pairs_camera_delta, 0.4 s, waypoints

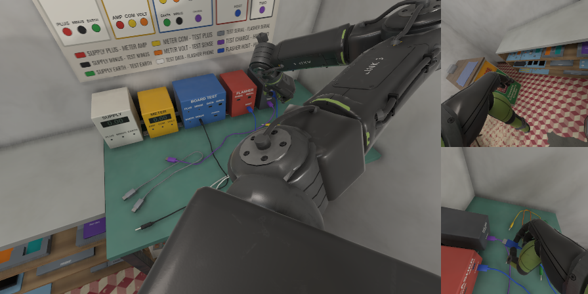R 189 -179 734, -13 33 94, 99 -3 15, 4, tips 18 33 106, 18 59 108, 6 45 63, -11 43 56, -22 42 50. L -415 399 75, 0 65 76, 92 30 -26, 96, tips 15 12 123, 21 -106 124, 4 -106 125, -13 -107 122, -28 -104 102. Base. Head -67 50. Camera 575, 0 -65 -76

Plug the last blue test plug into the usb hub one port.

R: position x=+34 y=-7 z=+65 rotation rx=+5.3 ry=-5.2 rz=-13.3 grip=-4 thumb thumb_x=+2 thumb_y=+19 thumb_z=-11 index index_x=+5 index_y=-20 index_z=-15 middle middle_x=+0 middle_y=+0 middle_z=+0 ring ring_x=+0 ring_y=+0 ring_z=+0 little little_x=+0 little_y=+0 little_z=+0 | L: position x=+0 y=+0 z=+0 rotation rx=-0.2 ry=+0.0 rz=+0.0 | base forward=+0 left=+0 turn_left=+0.0
